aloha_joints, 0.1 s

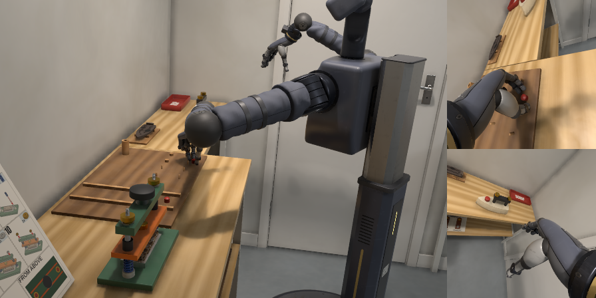R joints 90 66 -62 108 -105 88 -142, 539 -324 279, 0 0 -100, 100 1 0, 96, tips 15 -12 123, 21 106 124, 4 106 125, -13 107 122, -28 104 102. L joints 56 72 -73 125 52 -52 37, 465 243 25, 0 0 -100, -91 41 0, 31, tips 15 -24 124, 23 -70 126, 6 -69 125, -10 -40 66, -21 -39 59. Torso joints 674. Base. Camera -587 1397 621, 59 -74 -33, -77 -64 6
[0.984, 1.251, -1.277, 2.180, 0.902, -0.908, 0.641, 0.32, 0.015, -0.024, 0.124, 0.023, -0.070, 0.126, 0.006, -0.069, 0.125, -0.010, -0.040, 0.066, -0.021, -0.039, 0.059, 1.571, 1.145, -1.087, 1.876, -1.840, 1.535, -2.475, 1.00, 0.015, -0.012, 0.123, 0.021, 0.106, 0.124, 0.004, 0.106, 0.125, -0.013, 0.107, 0.122, -0.028, 0.104, 0.102, 0.674, 0.000, 0.000, 0.000]

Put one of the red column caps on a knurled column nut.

[0.984, 1.252, -1.277, 2.180, 0.901, -0.908, 0.641, 0.26, 0.015, -0.030, 0.124, 0.024, -0.065, 0.126, 0.006, -0.064, 0.125, -0.010, -0.040, 0.066, -0.021, -0.039, 0.059, 1.571, 1.145, -1.087, 1.876, -1.840, 1.535, -2.475, 1.00, 0.015, -0.012, 0.123, 0.021, 0.106, 0.124, 0.004, 0.106, 0.125, -0.013, 0.107, 0.122, -0.028, 0.104, 0.102, 0.674, 0.000, 0.000, 0.000]
